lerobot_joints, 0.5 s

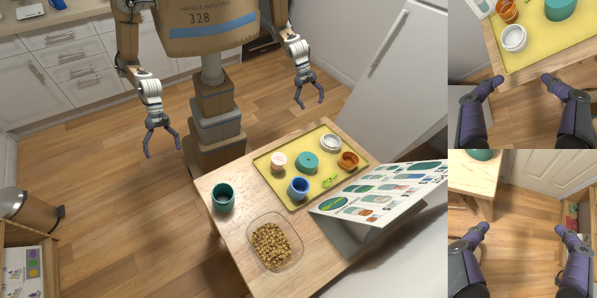R joints -15 20 -6 125 2 -72 88, 379 -340 137, 61 -13 -78, 19 -93 31, 106, tips 0 -62 146, 0 61 147. L joints -14 22 -8 125 0 -72 92, 380 341 138, 61 13 -78, -19 -93 -31, 60, tips 0 38 146, 0 -38 147. Torso joints 581. Base. Camera 907 -285 805, -54 20 -82, 37 93 -2
{"right_j1.pos": -15.0, "right_j2.pos": 19.8, "right_j3.pos": -6.3, "right_j4.pos": 125.0, "right_j5.pos": 2.2, "right_j6.pos": -71.9, "right_j7.pos": 87.9, "right_grip.pos": 84, "right_thumb_x.pos": 0.0, "right_thumb_y.pos": -61.7, "right_thumb_z.pos": 146.1, "right_index_x.pos": 0.0, "right_index_y.pos": 61.1, "right_index_z.pos": 146.5, "left_j1.pos": -14.4, "left_j2.pos": 22.4, "left_j3.pos": -7.6, "left_j4.pos": 125.2, "left_j5.pos": 0.5, "left_j6.pos": -72.2, "left_j7.pos": 92.4, "left_grip.pos": 47, "left_thumb_x.pos": 0.0, "left_thumb_y.pos": 38.4, "left_thumb_z.pos": 146.3, "left_index_x.pos": 0.0, "left_index_y.pos": -37.8, "left_index_z.pos": 146.8, "t1.pos": 581.2, "forward.pos": 0.0, "left.pos": 0.0, "turn_left.pos": 0.0}

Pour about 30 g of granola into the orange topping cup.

{"right_j1.pos": -14.3, "right_j2.pos": 20.9, "right_j3.pos": -7.9, "right_j4.pos": 125.0, "right_j5.pos": 3.6, "right_j6.pos": -72.4, "right_j7.pos": 88.1, "right_grip.pos": 84, "right_thumb_x.pos": 0.0, "right_thumb_y.pos": -61.5, "right_thumb_z.pos": 145.5, "right_index_x.pos": 0.0, "right_index_y.pos": 61.2, "right_index_z.pos": 147.0, "left_j1.pos": -14.6, "left_j2.pos": 21.1, "left_j3.pos": -6.0, "left_j4.pos": 124.6, "left_j5.pos": -1.3, "left_j6.pos": -71.7, "left_j7.pos": 92.2, "left_grip.pos": 47, "left_thumb_x.pos": 0.0, "left_thumb_y.pos": 38.6, "left_thumb_z.pos": 146.3, "left_index_x.pos": 0.0, "left_index_y.pos": -38.1, "left_index_z.pos": 146.9, "t1.pos": 581.2, "forward.pos": -26.8, "left.pos": -79.8, "turn_left.pos": -9.3}
